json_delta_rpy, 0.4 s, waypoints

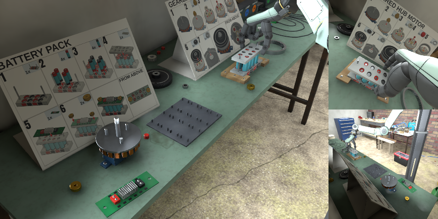R 646 227 83, -9 6 -99, 54 84 0, 44, tips 19 13 149, 19 99 150, 8 53 89, -13 48 79. Base. Camera -537 393 642, 79 12 -60, 14 -99 -1

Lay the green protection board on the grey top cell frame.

{"arm": {"position": {"x": 0.0, "y": 0.1, "z": 44.6}, "thumb": {"thumb_x": -0.1, "thumb_y": 0.1, "thumb_z": 0.0}, "index": {"index_x": 0.0, "index_y": -0.3, "index_z": 0.0}, "middle": {"middle_x": 0.0, "middle_y": 0.1, "middle_z": 0.4}, "ring": {"ring_x": 0.0, "ring_y": 0.1, "ring_z": 1.0}}}
